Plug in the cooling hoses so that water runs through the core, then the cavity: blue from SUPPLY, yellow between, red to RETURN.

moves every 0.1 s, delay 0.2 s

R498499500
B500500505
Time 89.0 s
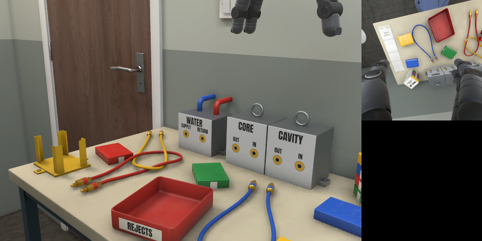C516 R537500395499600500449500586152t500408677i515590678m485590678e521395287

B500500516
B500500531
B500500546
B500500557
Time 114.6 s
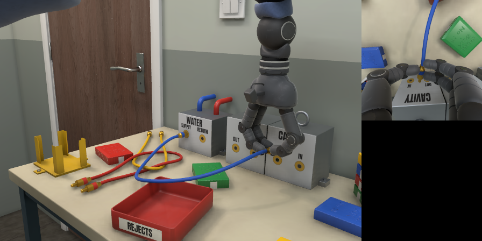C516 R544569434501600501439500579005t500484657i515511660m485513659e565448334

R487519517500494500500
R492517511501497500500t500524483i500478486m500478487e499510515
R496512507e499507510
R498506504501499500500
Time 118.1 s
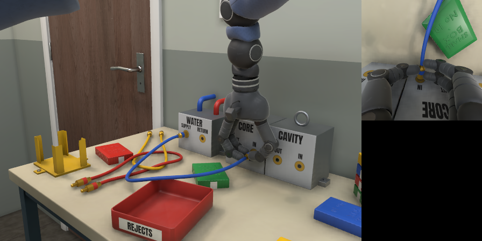C516 R539580453508599508424501565005t500485658i515511661m485513660e563453352

Ri500477485
hold
hold
R502498503e499497500
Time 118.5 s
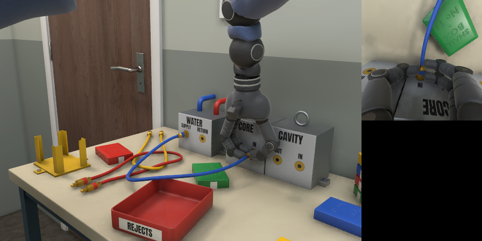C516 R540580453508599508424501565005t500485658i515512661m485513660e563453352

R498498499
R497498498
R498498498
Rt500522484i500479487m500479488
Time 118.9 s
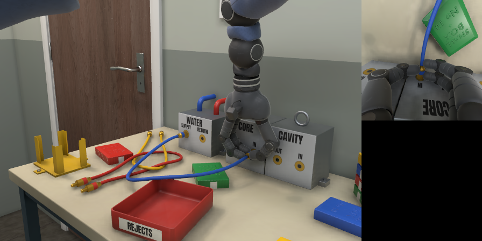C516 R540580453508599509424501565005t500485658i515511661m485513660e562452352

Rt500520487i500482489m500481490
Rt500519488m500482491
Rt500513491i500489492m500489493
Rt500501498i500502497m500500497
R497494497t500492501i500510499m500509499
R494488495t500490501i500511499m500510500
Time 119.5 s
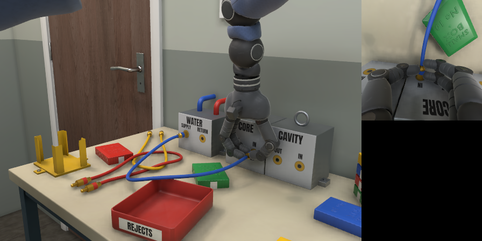C516 R540580453508599509424501565006t500484658i515512661m485514661e562452352

R490478493500499499500i500509500m500509501
R486473491499497500500t500497500i500504501m500504501
R475476490499490500500i500501500m500501500
R465482489499481499500m500499500e495486498
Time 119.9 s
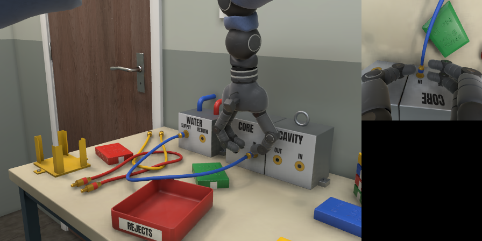C516 R537573451509599509423501564026t500475659i515523660m485523660e562449349

R459490490498476499500e494487505
R456495492498473499500e495492509
R457499493498472499500e496495510
R459499493498472499500e495496511
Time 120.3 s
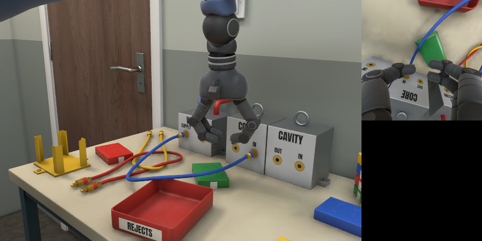C516 R521567446507599510408503538025t500475659i515523660m485523660e560442349

R461499494498473500500e495496511
R463499495498473500500e495496512
R465499496498472499500e495497513
R467500497499472499500e494498514
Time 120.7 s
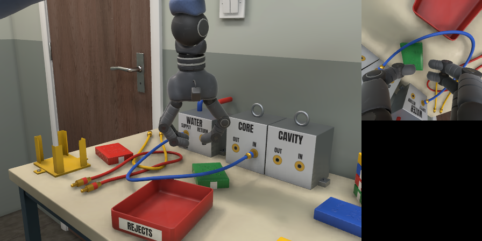C516 R504567444505599510400505496025t500475659i515523660m485523660e557439354

R470501497498473500500e494497513
R471500498498473500500
R471500498499473499500
R471501498499473499500
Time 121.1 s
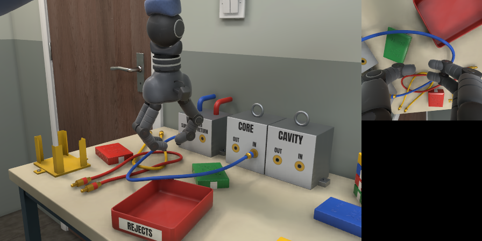C516 R490568442502600509411506454025t500475659i515523660m485523660e553436362

R471501498498472499500e492497517
R470500498498472499500e489495519
R471500498499473499500e490496517
R471501498499473500500e489497517
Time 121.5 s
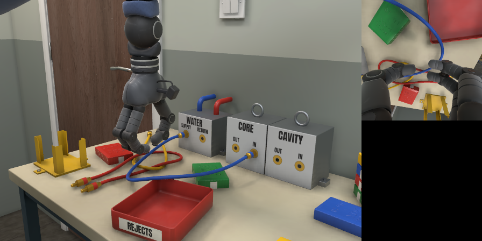C516 R479569442500600507435506424025t500475659i515523660m485523660e549435370

R471501498498473500500
R471500498498473499500
R471501498499472499500
R470502498499472499500
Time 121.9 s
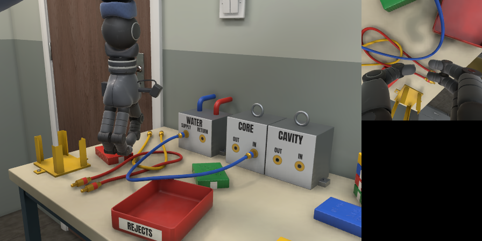C516 R466569441499600505472505404025t500475659i515523660m485523660e542432380

R469504498498473499500e482499525
R468508497498473499500e480500527
R469511497499475499500e482504527
R471514498499478500500e484508526
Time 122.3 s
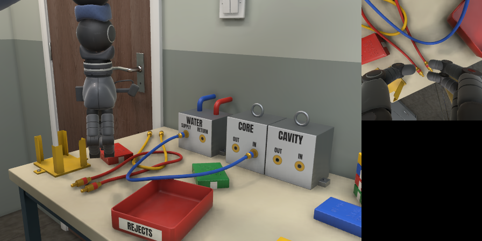C516 R454571440499600502515502401025t500475659i515523660m485523660e534430391

R476514498499482500500
R480513497499486500500
R485509498500491500500
R491505499500495500500
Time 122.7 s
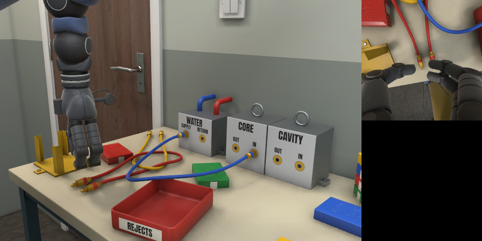C516 R441578439500600500551500414025t500475659i515523660m485523660e525432403

R495502499
hold
hold
hold
